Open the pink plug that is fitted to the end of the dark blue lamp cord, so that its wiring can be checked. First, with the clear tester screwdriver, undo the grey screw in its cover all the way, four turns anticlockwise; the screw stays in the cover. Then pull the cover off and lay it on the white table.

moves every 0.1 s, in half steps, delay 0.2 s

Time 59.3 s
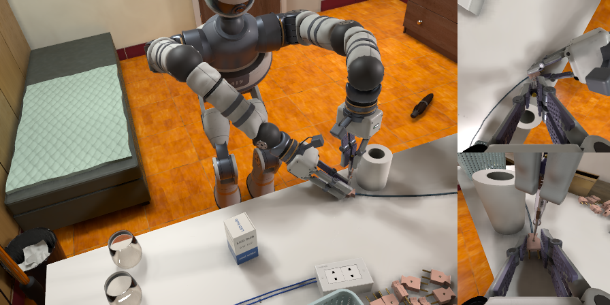C541 R550683421579552467467489406025e459609463 L554659420500600500431500572010e562615486

L501512498502374501500
L500512500500376500500
L500512500500376500500
L500512500500374500500
L500512500500374500500
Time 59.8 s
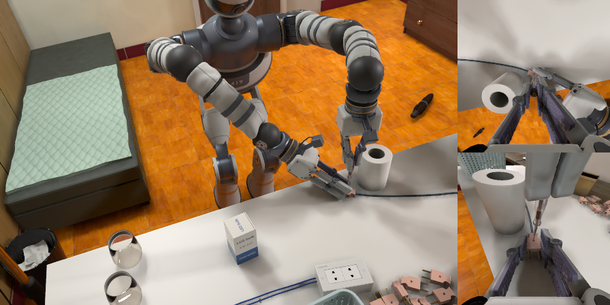C541 R550683421579552467467489406025e459609463 L554659420500600500402500483010e562615486

L500512500500374500500
L501512498502376501500
L501512498502374501500
L501512498502374501500
L500512500500376500500
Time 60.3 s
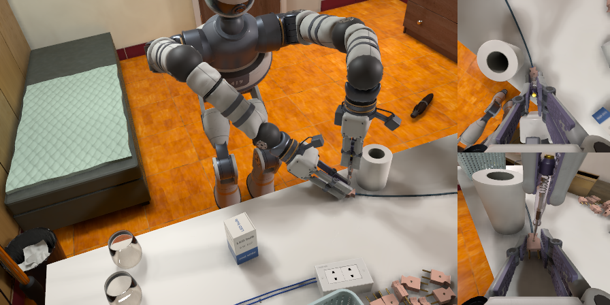C541 R550683421579552467467489406025e459609463 L554659420500600499463499407010e563614486

L501512498502376501500
L501512498502374501500
L501512498502374501500
L501510498502382499500
L501502498502420499500
